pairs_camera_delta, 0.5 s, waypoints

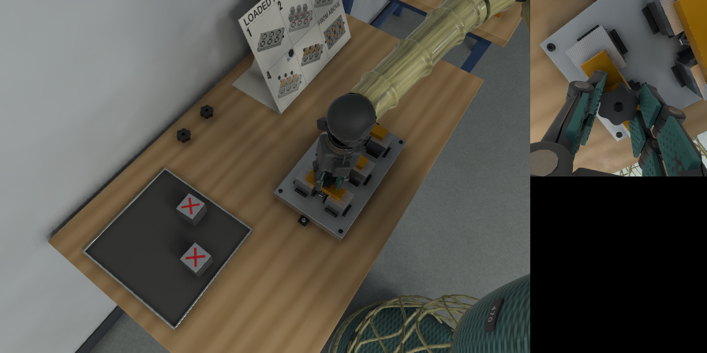R 151 2 862, -2 47 88, 100 -6 6, 36. Base. Camera 855, 2 -47 -88

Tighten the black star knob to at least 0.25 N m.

position x=+0 y=+0 z=+0 rotation rx=-0.1 ry=+0.7 rz=+1.3 grip=+18 | base forward=+0 left=+0 turn_left=+0.0
